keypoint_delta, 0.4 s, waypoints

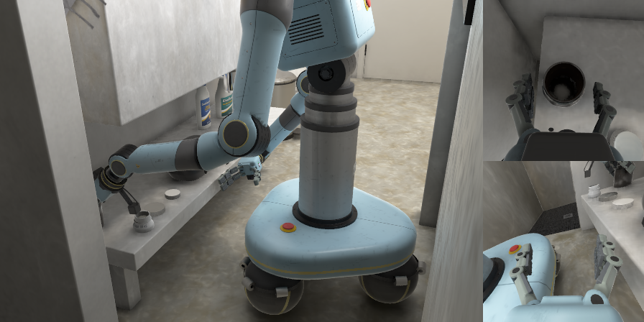R -28 649 1297, -34 12 -93, -91 23 36, 101. L -432 603 1071, -62 74 28, 40 -1 91, 98. Camera 657, -1 40 92, 100 3 0

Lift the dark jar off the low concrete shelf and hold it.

R500500500 L500500500484501464517501537
